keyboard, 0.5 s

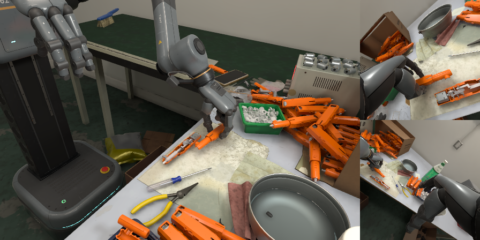R -201 155 403, 0 100 0, 82 0 -58, 96, tips 17 -13 122, 29 106 123, 6 107 125, -18 107 121. L 109 407 532, 0 100 1, -87 -1 49, 10, tips 16 -28 123, 25 -65 124, 6 -45 63, -13 -42 57. Camera 1192, 1 57 82, 100 -2 0

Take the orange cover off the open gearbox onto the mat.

L> d6 f7 w3 x10 ring 0 -1 -1
